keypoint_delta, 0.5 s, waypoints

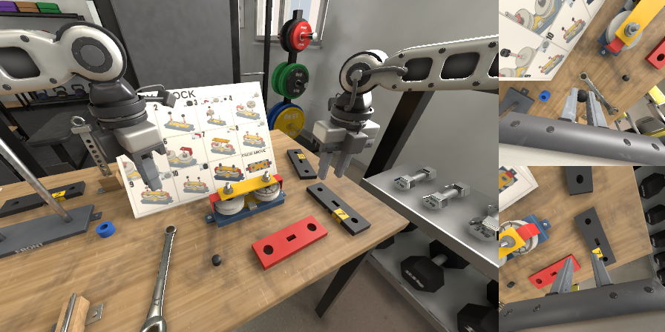R 188 257 332, 0 100 0, 98 0 19, 32. L -188 226 267, 1 100 1, 76 0 -65, 17. Base. Head 0 36. Camera 379, 0 58 81, 100 0 0

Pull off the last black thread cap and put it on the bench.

R500500500 L443584480477500502519500492 B500500500 E500500
